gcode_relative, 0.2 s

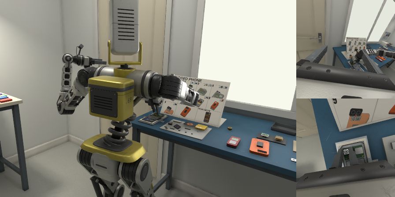R 481 20 42, 42 -7 -91, -15 -99 0, 20. L 318 342 361, 77 -64 -7, -64 -77 -1, 110. Base. Camera -806 -523 500, 87 41 -26, 44 -90 4

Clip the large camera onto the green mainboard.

T1 G91 G1 X0.0 Y0.7 Z3.3 A0.8 B3.1 C0.0 S19.6
